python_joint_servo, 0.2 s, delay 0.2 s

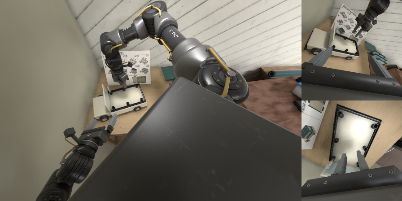R joints 95 38 -113 93 -70 2 58, 541 -314 235, 0 -1 -100, -100 5 0, 30. L joints 22 19 -58 134 -22 -58 -112, 386 -68 317, 52 -77 -38, -68 -64 36, 110. Torso joints 923. Base. Head -52 57. Camera 94 -55 785, 33 -42 -84, -79 -62 0
right.servo_j([1.651, 0.660, -1.978, 1.631, -1.214, 0.039, 1.018])
right.gripper.move(0.030)
left.servo_j([0.391, 0.337, -1.012, 2.346, -0.378, -1.011, -1.946])
left.gripper.move(0.110)
torso.move(0.923)
base.move(0.000, 0.000, 0.000)
head.move(-0.908, 1.003)

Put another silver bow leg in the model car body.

right.servo_j([1.625, 0.889, -2.013, 1.971, -1.193, -0.117, 1.104])
left.servo_j([0.384, 0.337, -1.011, 2.343, -0.370, -1.006, -1.959])
torso.move(0.925)
head.move(-0.906, 1.002)
